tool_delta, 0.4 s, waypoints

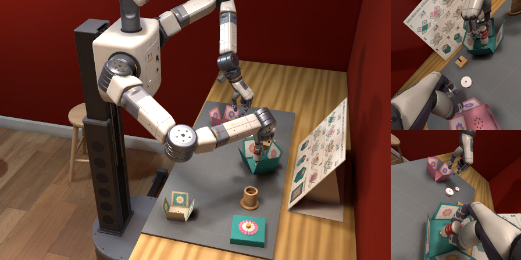R 252 1024 1421, -1 100 2, 25 -1 97, 24, tips 16 26 125, 24 65 125, 6 65 125, -10 43 56, -22 42 51. L 199 1007 1670, -14 99 7, -88 -16 45, 11, tips 15 -29 124, 15 -65 125, 6 -44 74, -10 -40 66, -22 -39 59. Base. Camera 1123, 0 55 83, 100 -1 0

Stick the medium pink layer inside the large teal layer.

R484494500500500500485t501511497i499494499m500495498r500499500l501500500 L500500500500500500499t501500500i499500500m500500500r500500500l500500501
